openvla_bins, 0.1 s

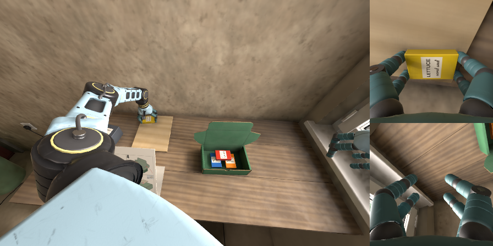R 500 101 428, 12 49 86, -80 -46 38, 44, tips 19 -30 131, 19 30 131, -19 30 131, -19 -30 131. L -239 -25 903, 0 58 81, -100 8 -6, 74, tips 19 45 131, 19 -45 131, -19 -45 131, -19 46 131. Base. Head 40 50. Camera 704, 0 -64 -77

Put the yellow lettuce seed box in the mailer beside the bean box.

128 128 128 128 128 128 101 128 128 128 128 128 128 128 128 128 128 128 128 132 124 114 128 128 128 136 128 128 128 128 128 128 128 128 128 128 128 128 128 128 128 128 128
